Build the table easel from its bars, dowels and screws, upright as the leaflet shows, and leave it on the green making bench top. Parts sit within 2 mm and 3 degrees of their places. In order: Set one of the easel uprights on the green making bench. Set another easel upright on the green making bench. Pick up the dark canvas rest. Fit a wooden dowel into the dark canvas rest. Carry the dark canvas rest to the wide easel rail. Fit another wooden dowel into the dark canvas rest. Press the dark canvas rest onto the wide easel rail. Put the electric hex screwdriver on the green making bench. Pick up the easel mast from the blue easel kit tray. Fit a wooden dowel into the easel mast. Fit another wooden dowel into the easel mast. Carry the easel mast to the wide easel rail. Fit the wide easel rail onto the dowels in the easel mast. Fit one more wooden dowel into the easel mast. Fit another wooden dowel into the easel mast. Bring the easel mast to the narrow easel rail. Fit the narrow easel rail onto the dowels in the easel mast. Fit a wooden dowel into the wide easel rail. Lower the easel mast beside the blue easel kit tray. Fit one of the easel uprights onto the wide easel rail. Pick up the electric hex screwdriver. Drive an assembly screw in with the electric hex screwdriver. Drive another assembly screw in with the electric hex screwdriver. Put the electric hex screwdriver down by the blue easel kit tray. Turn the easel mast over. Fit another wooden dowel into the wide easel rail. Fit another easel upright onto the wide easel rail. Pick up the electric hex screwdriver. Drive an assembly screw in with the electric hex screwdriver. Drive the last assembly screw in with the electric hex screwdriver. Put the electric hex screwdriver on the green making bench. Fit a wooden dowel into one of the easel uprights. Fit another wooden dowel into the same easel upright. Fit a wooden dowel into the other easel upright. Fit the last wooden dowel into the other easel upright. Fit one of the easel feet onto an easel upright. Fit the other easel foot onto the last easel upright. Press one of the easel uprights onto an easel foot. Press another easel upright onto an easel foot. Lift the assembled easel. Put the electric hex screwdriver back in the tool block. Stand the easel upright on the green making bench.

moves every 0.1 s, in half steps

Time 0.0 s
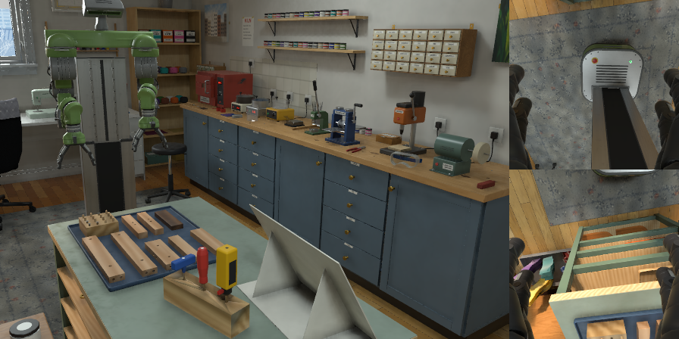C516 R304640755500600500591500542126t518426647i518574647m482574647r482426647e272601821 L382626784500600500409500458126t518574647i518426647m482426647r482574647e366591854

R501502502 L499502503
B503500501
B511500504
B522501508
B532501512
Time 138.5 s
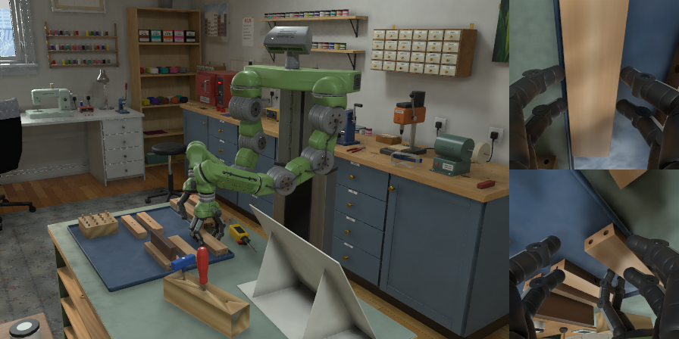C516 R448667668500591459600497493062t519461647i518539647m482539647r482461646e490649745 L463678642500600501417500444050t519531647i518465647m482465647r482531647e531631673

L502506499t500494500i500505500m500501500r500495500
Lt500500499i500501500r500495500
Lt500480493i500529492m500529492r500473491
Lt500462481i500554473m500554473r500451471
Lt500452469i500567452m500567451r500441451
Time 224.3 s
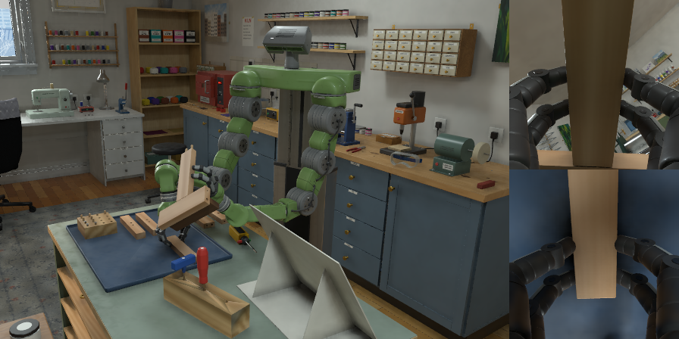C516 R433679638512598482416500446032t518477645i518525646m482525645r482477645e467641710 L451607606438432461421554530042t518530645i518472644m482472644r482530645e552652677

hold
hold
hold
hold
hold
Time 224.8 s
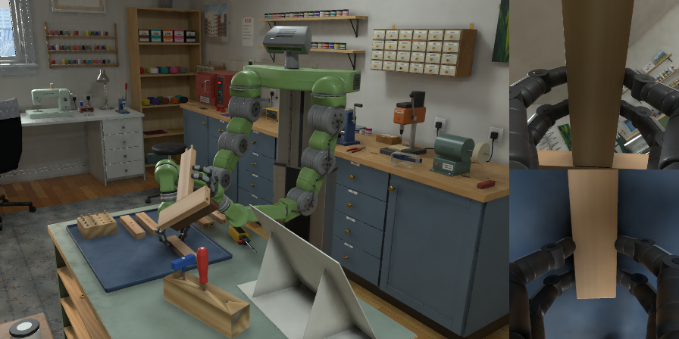C516 R433679638512598482416500446032t518477645i518525646m482525645r482477645e467641710 L451607606438432461421554530042t518530645i518472644m482472644r482530645e552652677

hold
hold
hold
R501488502
R501478502
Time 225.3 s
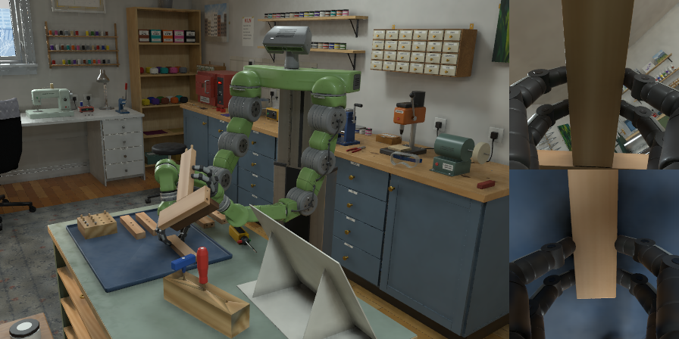C516 R433677638512598482416500446032t518477645i518525646m482525645r482477645e467641710 L451608606438432461421554530042t518530645i518472644m482472644r482530645e552652677

R501460502
R502446504499496503500
R501436506495484509500
R499438512492470517500
R496440515485454526500
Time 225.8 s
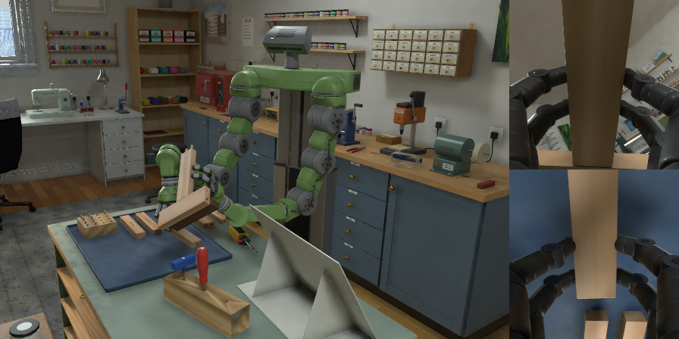C516 R432663639506598479426490434032t518477645i518525646m482525645r482477645e466639709 L451608606438432461421554530042t518530645i518472644m482472644r482530645e552652677

R493442518482438534500t500546469
R492446521483430540500
R492448521484430544500
R492448521486432548500
R492448521489432551500
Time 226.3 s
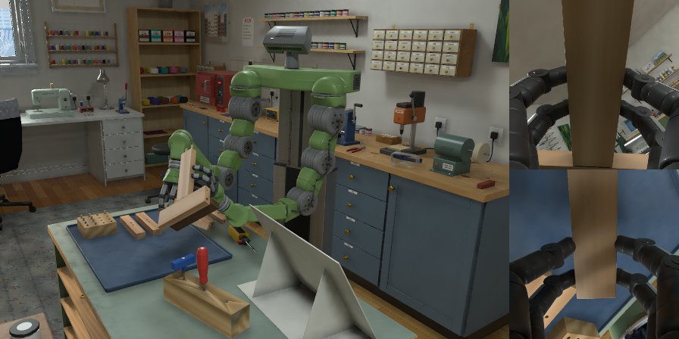C516 R429649643486591461489460409032t518477645i518525646m482525645r482477645e470642715 L451607606438432461421554530042t518530645i518472644m482472644r482530645e552652677

R494450520493434553500
R493452518495436554500
R493452518497438558500
R495452518500438561500
R496454517503442562500
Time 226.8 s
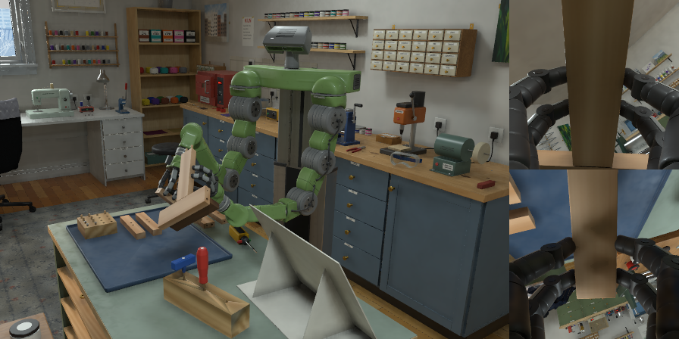C516 R426637647468577445560472425032t518477645i518525646m482525645r482477645e475645723 L451607606438432461421554530042t518530645i518472644m482472644r482530645e552652677

R496454517504446564500
R496456515507448567500
R497458514509450570500
R499458513512454571500t500545470i500439448m500440450
R501460513512458571500
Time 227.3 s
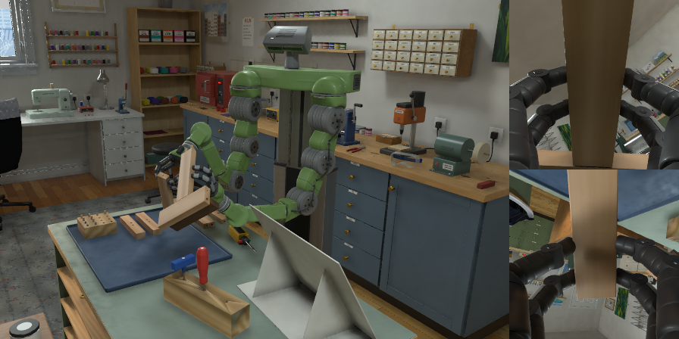C516 R424625650453557432588527462032t518477645i518525646m482525645r482477645e481649731 L451607606438432461421554530042t518530645i518472644m482472644r482530645e552652677

R502462510515462574500
R502464510516466576500
R504466509518468577500
R506466508519472579500
R508468508520478581500
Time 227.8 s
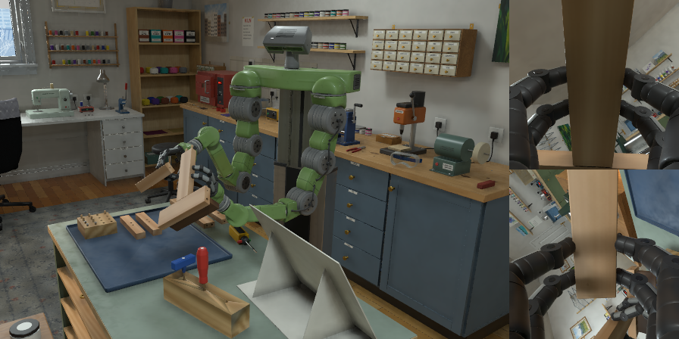C516 R424615652443532424554584495032t518477645i518525646m482525645r482477645e488653740 L451607606438432461421554530042t518530645i518472644m482472644r482530645e552652677

R509470505520482581500
R510472502522486580500
R510472502523490582500
R512474501524494584500
R513476501525498583500
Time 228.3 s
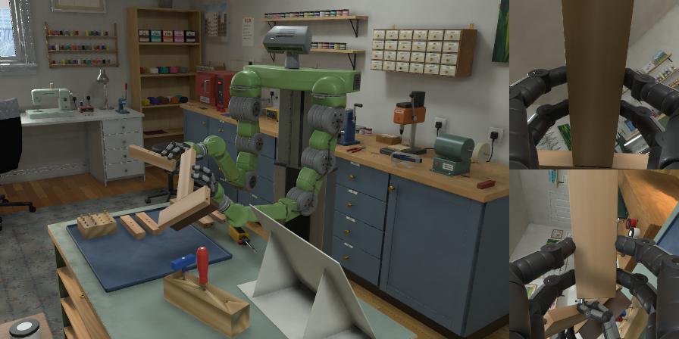C516 R426608652438503422481596519032t518477645i518525646m482525645r482477645e495655751 L451607606438432461421554530042t518530645i518472644m482472644r482530645e552652677

R515478500525504581500
R516480497525508581500
R517480495525512581500
R517480495525518581500
R517482495524522579500
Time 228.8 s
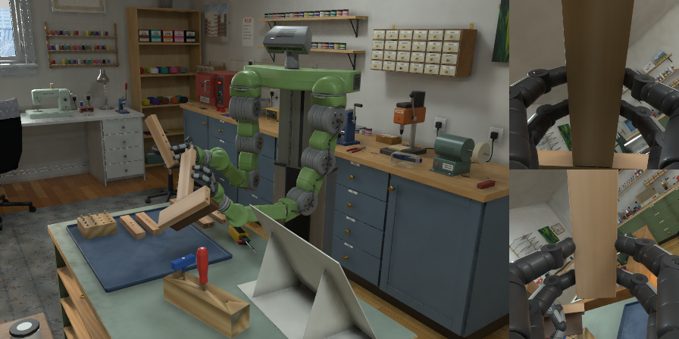C516 R430602651437474426427552544032t518477645i518525646m482525645r482477645e498656757 L451607606438432461421554530042t518530645i518472644m482472644r482530645e552652677

R519482494523526577500
R520486491522528571500
R520486491521530567500
R518486492519534564500t501545471i500440448r500557454
R520488491518538562500
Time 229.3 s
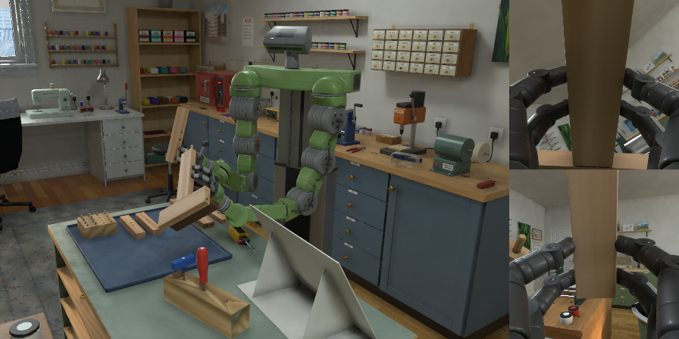C516 R435598648442450436429492570032t519477645i518525645m482525645r482477645e497658756 L451607606438432461421554530042t518530645i518472644m482472644r482530645e552652677

R520486491517542563500
R524486490517548564500
R523486488517552563500
R523486488514554557500
R520488491512546547500
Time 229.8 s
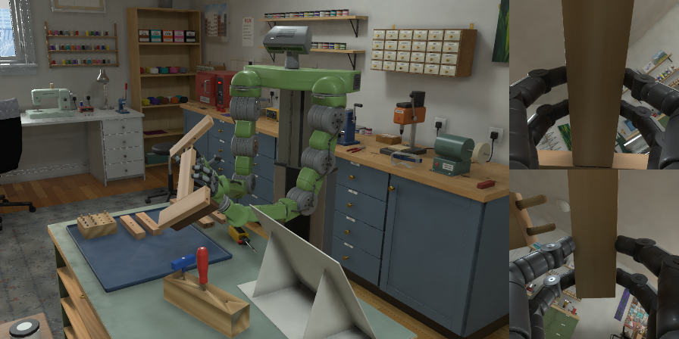C516 R440595645450428452482454587032t519477645i518525645m482525645r482477645e494658748 L451608606438432461421554530042t518530645i518472644m482472644r482530645e552652677

R515492495508532534500
R508494499504518520500
R504496500501508508500
hold
hold
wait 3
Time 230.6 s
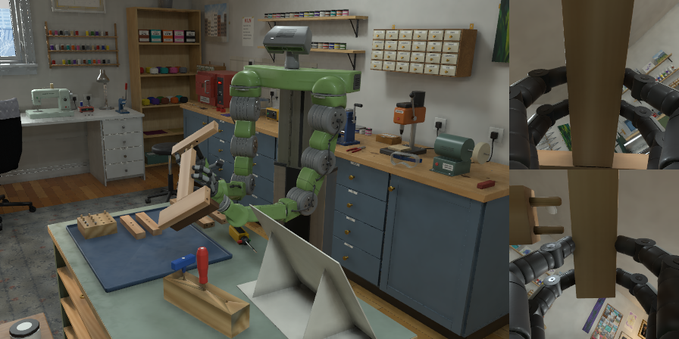C516 R442594645454424455498450587032t519477645i518525645m482525645r482477645e493658745 L451608606438432461421554530042t518530645i518472644m482472644r482530645e552652677

R500498504
hold
hold
hold
R499500503
R496502502
